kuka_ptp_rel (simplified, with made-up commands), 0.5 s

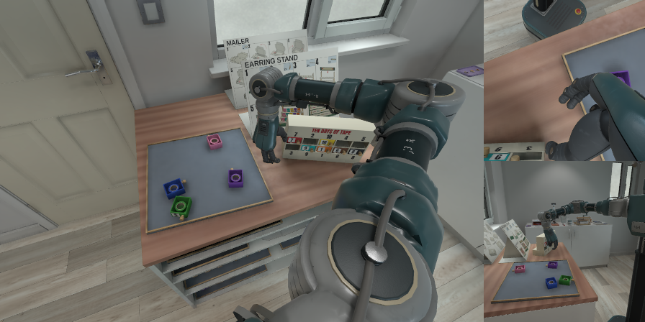R joints 88 92 -97 98 -87 93 94, 324 -520 936, -16 -55 -82, -13 83 -54, 56, tips 15 12 124, 24 83 126, 7 83 125, -10 40 66, -21 39 60. Torso joints 702. Base. Head -50 48. Camera 103 -67 1422, 43 -51 -74, -77 -64 0

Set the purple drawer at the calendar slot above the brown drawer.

PTP_REL {A1 -2.67, A2 -7.33, A3 -0.32, A4 -12.13, A5 14.40, A6 -1.47, A7 9.83}
GRIP(58.8)
